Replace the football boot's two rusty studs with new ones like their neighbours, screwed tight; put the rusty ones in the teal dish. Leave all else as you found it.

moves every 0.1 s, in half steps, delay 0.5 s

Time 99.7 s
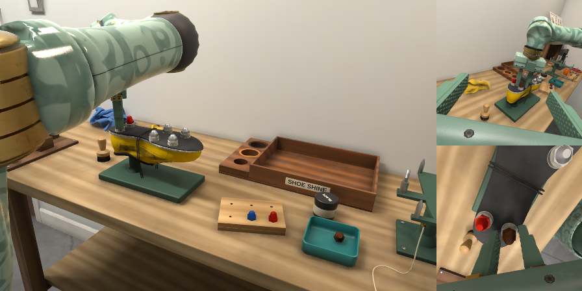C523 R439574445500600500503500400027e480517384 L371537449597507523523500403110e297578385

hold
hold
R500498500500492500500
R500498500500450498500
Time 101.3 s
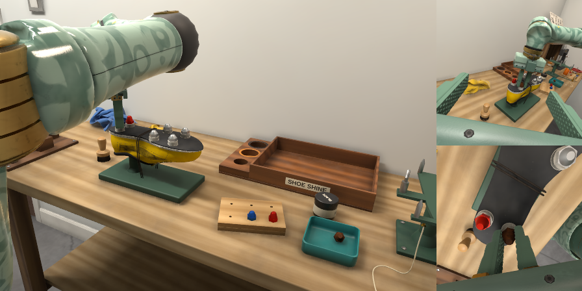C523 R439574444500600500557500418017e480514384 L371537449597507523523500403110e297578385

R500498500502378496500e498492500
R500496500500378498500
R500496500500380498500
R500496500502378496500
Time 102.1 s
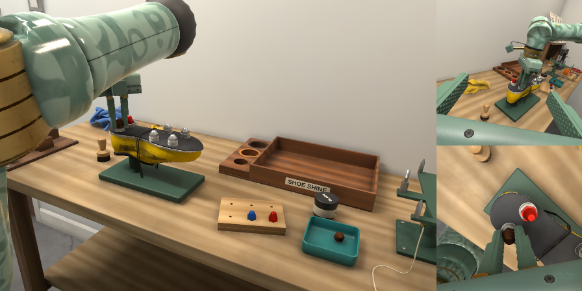C523 R439574444500600500569500573017e479509384 L371537449597507523523500403110e297578385

hold
R500498498500496500500
hold
hold
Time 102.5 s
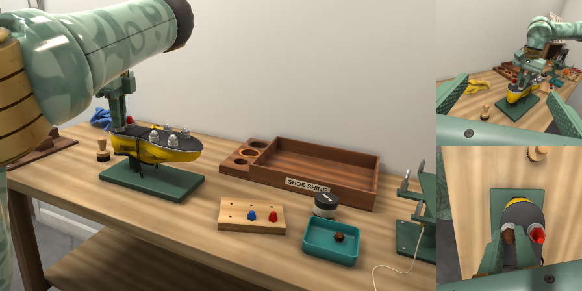C523 R439574444500600500489500599017e478507384 L371537449597507523523500403110e297578385

R500492500
R502480498
R517464487502506500500
R540454473504516498500
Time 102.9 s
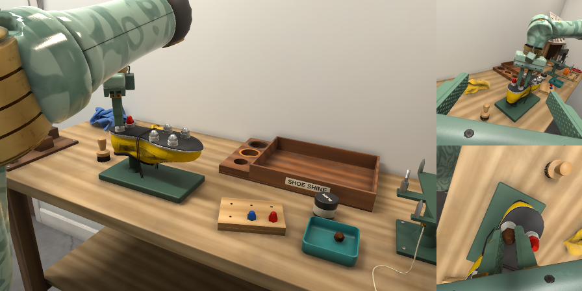C523 R439573444500600500477500597017e478506384 L371537449597507523523500403110e297578385

R569458455508532497500
R590470443510548495500e591478435
R602482436512556497500
R603488434514558497500
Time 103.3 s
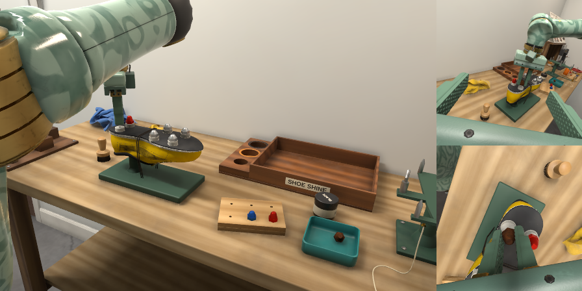C523 R440570444500600500477500597017e480503382 L371537449597507523523500403110e297578385

R603494434516558497500
R603496434516560497500
R605500434516560501500
R606502436516558501500
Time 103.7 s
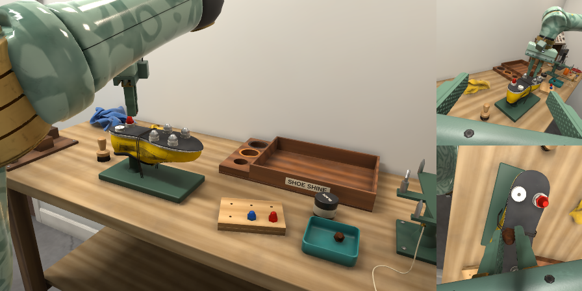C523 R458563433504600507509492599017e497498370 L371537449597507523523500403110e297578385

R604506436518558503500
R603508434520558503500
R605512434520556505500
R603514434521556507500
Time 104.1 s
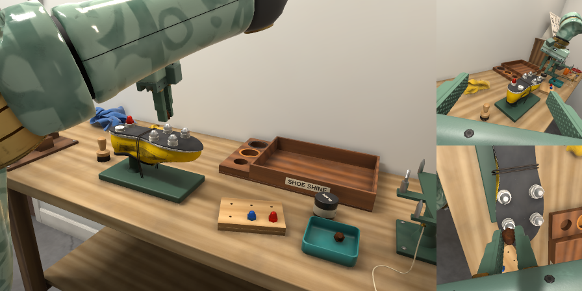C523 R477561421510598515544482588017e513498350 L371537449597507523523500403110e297578385

R602516436523556508500
R602518436525556508500
R600524437525554508500
R600528437525552510500
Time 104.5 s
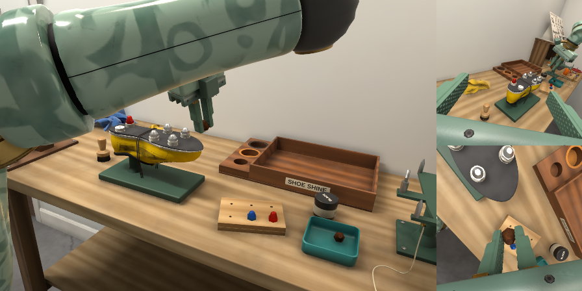C523 R499563408516596524576472558017e523503327 L371537449597507522523500403110e297578385

R598536439525552512500
R596542441527552512500
R592552445529552512500
R582562448529550514500
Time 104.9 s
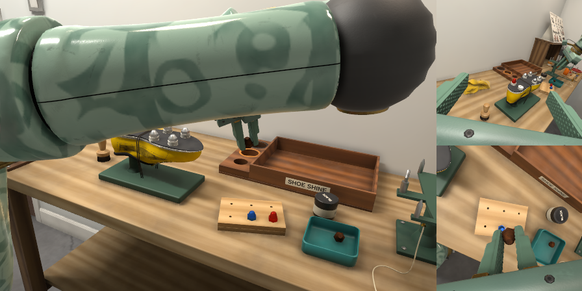C523 R521567394522592532594471518017e526513303 L371537449597507522523500403110e297578385

R563570459527544514500
R544570473523536512500
R523556488517526509500
R508536497510516505500
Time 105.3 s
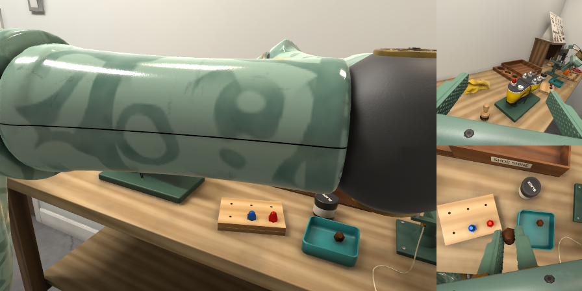C523 R544577380529587541594482471017e522520286 L371537449597507523523500403110e297578385

R500516500
R498504500502502502500
hold
hold
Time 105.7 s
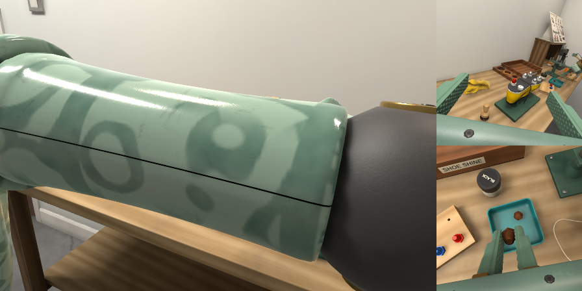C523 R554591374533582546583498445017e520524281 L372537449597507523523500403110e297578385

R504510506
R507520514
R509530515e512498529
R509534513e510502527
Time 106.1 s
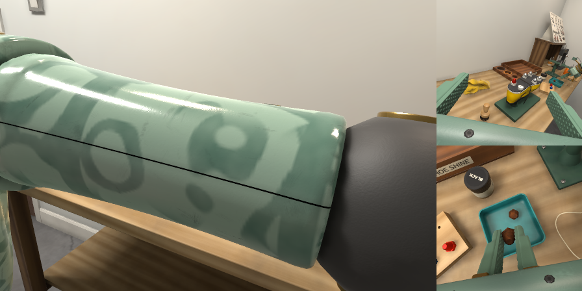C523 R554593374533582547581500442017e520524281 L371537449597507523523500403110e297578385

R507540510
R500546502
R500536500
R500520500500500500510
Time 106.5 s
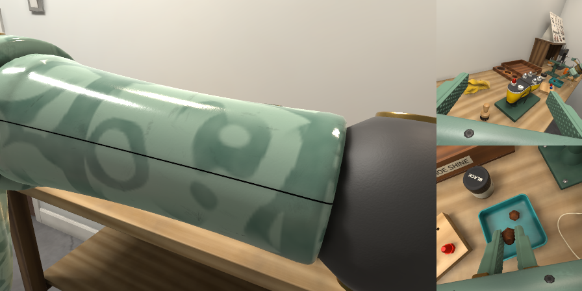C523 R555596376533582547581500442017e521525285 L371537449597507523523500403110e297578385

R500508498500500500508
hold
hold
hold
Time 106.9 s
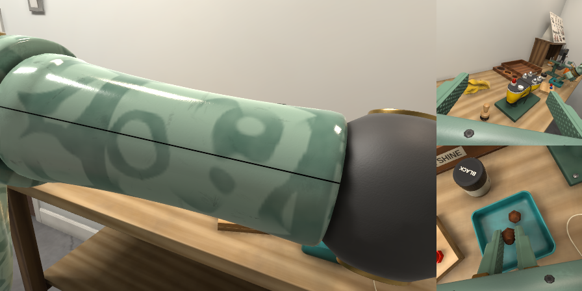C523 R556605377533582547581500442017e522527289 L372537449597507523523500403110e297578385

hold
R498490498
R498478498498498498500
R496458496496494496500
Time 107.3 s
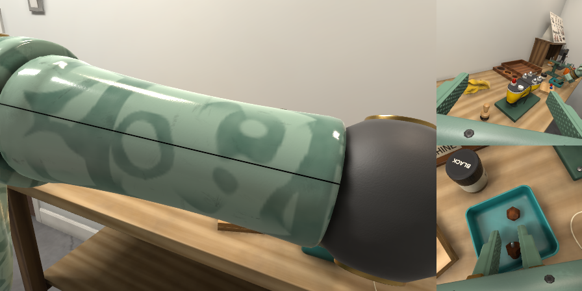C523 R556607377533582547581500442025e523527289 L371537449597507523523500403110e297578385

R490444499488486495500
R475442510467460486500
R458454525446430480503
R447472538439412482500e522468579
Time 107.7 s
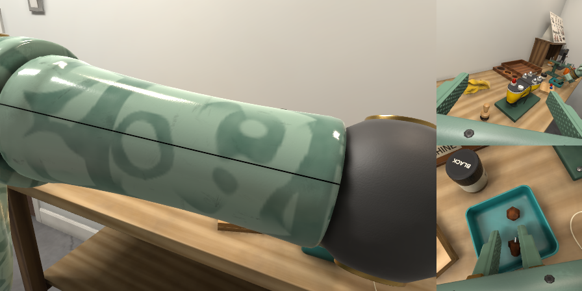C523 R556605377533582547582500442025e522527288 L372537449597507523523500403110e297578385

R441488542439404490500e521460597
R439496541444402498500e513466601
R439502539450400506500e505472600
R444504534461408511500
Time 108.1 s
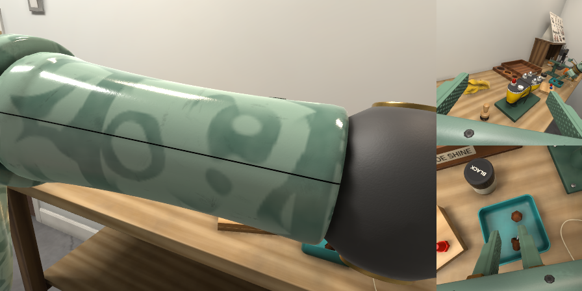C523 R552595378531586540591486461025e523523290 L371537449597507523523500403110e297578385

R454506529469420512500
R467506520481442511500
R479504514489464509500
R490500505496484504500
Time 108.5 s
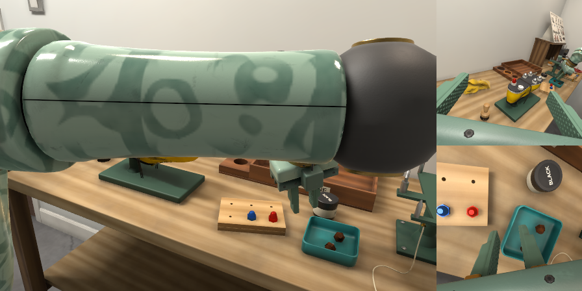C523 R540592387515597517591480536028e526516311 L372537449597507523523500403110e297578384

hold
R500500500500498500500
hold
hold
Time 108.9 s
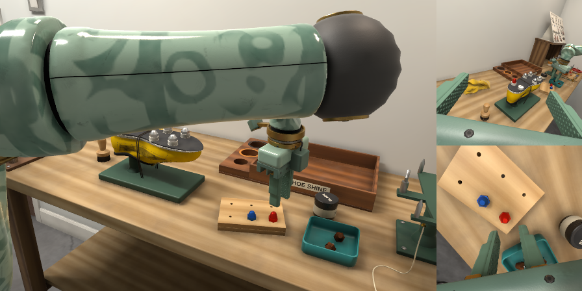C523 R531594392501600501561498579028e525514323 L372537449597507523523500403110e297578384

R500510498
R498522496
R498532496
R498534498
